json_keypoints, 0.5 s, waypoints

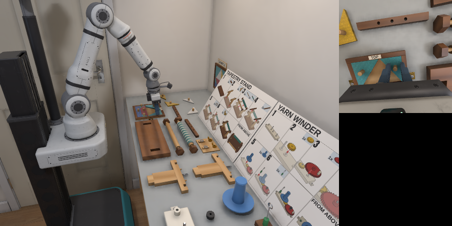R 462 93 26, 10 0 -100, -9 -100 -1, 25. Base. Camera 217 -1078 638, 23 86 -46, 96 -27 -1
{"arm": {"points": [450.5, 93.9, 145.0, 464.1, 116.0, 25.7, 459.8, 70.9, 25.4]}, "base": [0.0, 0.0, 0.000]}

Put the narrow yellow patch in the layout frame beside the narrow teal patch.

{"arm": {"points": [455.9, 111.9, 195.0, 466.7, 135.4, 75.6, 467.8, 90.1, 75.4]}, "base": [0.1, 0.0, 0.000]}
